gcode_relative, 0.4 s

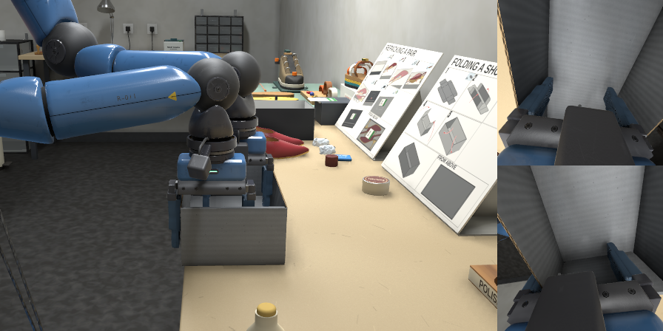R 500 -129 832, 0 -1 -100, 100 -1 0, 94. L 544 30 830, 0 0 -100, -100 0 0, 94. Camera 494 -896 1158, 7 96 -27, 100 -7 2

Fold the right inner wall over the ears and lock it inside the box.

T1 G91 G1 X7.6 Y2.9 Z21.6 A0.2 B-0.2 C0.1 S93.6
T2 G91 G1 X8.1 Y1.1 Z20.7
